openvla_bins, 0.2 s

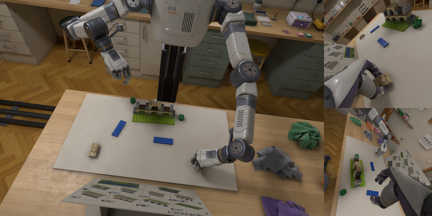R -181 -134 867, -8 63 77, 75 55 -37, 40, tips 15 19 124, 24 74 125, 6 74 125, -10 40 66, -22 39 59. L 174 248 874, -9 63 77, 98 19 -5, 27, tips 15 -22 125, 24 -64 125, 7 -65 125, -10 -40 66, -21 -39 59. Base. Camera 851, 9 -62 -78

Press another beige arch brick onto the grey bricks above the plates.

128 128 128 128 128 128 107 128 128 128 128 128 128 128 128 128 128 128 128 128 128 128 127 116 121 129 123 121 30 130 115 122 127 134 126 127 134 126 128 128 127 129 128 127 128 128 128
